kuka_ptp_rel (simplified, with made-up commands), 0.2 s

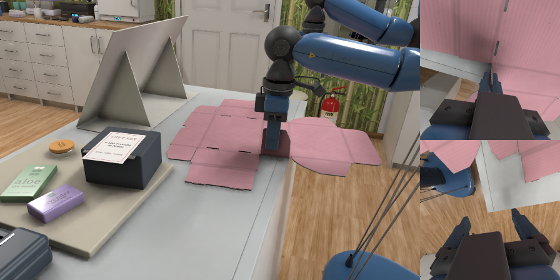R joints -6 0 112 0 -113 -83, 425 -180 112, 0 0 -100, 100 -2 0, 94. L joints 2 4 95 0 -99 6, 460 230 37, 0 0 -100, 14 -99 0, 6. Torso joints 845. Base. Camera 378 935 381, 28 -85 -44, -94 -33 3

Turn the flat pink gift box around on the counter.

R: PTP_REL {A1 -0.01, A2 0.05, A3 -0.08, A4 0.00, A5 0.01, A6 0.01}
L: PTP_REL {A1 -2.11, A2 -0.85, A3 0.92, A4 -0.05, A5 -0.07, A6 -6.18}
L: GRIP(1.0)
